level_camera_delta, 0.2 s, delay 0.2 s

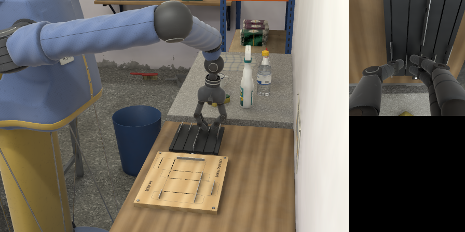R 109 889 1729, -7 100 3, -97 -8 21, 13, tips 0 -18 177, 15 17 178, -15 17 178. Base. Camera 936, -2 44 90, 100 4 0

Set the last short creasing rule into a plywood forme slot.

R500513500500500500500t500501500i500500500m500500500 B500500500
